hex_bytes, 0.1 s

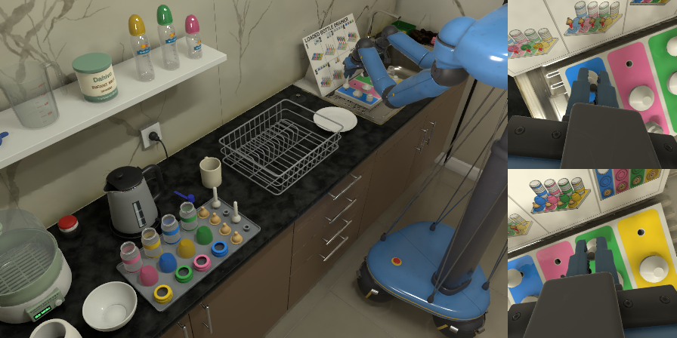R 561 1051 1997, -28 88 38, 81 0 59, 12. L 451 1050 1883, -13 88 46, 96 0 28, 12. Base. Camera 1152, -1 66 75, 100 1 0

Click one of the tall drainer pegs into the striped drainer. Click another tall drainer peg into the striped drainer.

7EF809819800800800FFF7EE801816800800800FFB800800800
